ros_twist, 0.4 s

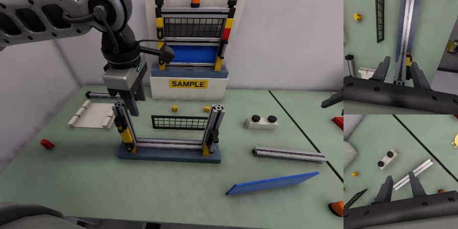R 487 -341 243, 41 0 -91, -30 -95 -13, 37. L 358 179 247, 9 1 -100, -99 -9 -9, 48. Base. Head 15 45. Camera 119 21 478, 68 18 -71, 26 -97 0

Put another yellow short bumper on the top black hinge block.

right_twist: {linear: {x: 0.000, y: 0.000, z: 0.000}, angular: {x: 0.00, y: 0.00, z: 0.00}}
right_gripper: {position: 0.037}
left_twist: {linear: {x: 0.123, y: -0.028, z: 0.000}, angular: {x: -0.15, y: -0.11, z: 1.32}}
left_gripper: {position: 0.048}
cmd_vel: {linear: {x: 0.000, y: 0.000}, angular: {z: 0.000}}
head: {pan: 0.00, tilt: 0.00}
